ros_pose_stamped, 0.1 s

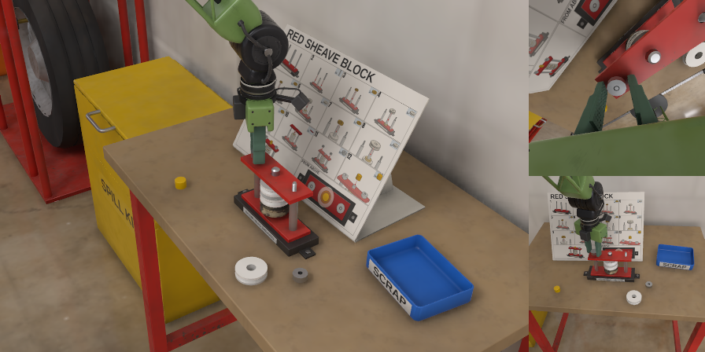R 902 -6 123, 0 0 -100, -23 -97 0, 35. Base. Camera 521 -1070 857, 29 77 -57, 94 -34 1
pose: {position: {x: 0.9025, y: -0.0059, z: 0.1225}, orientation: {x: 0.993, y: -0.118, z: 0.000, w: 0.001}}
gripper: {position: 0.0349}
base: {forward: 0.0000, left: 0.0000, turn_left: 0.000}

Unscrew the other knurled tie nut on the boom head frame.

pose: {position: {x: 0.9025, y: -0.0058, z: 0.1225}, orientation: {x: 0.956, y: -0.293, z: 0.000, w: 0.001}}
base: {forward: -0.0001, left: 0.0001, turn_left: 0.000}
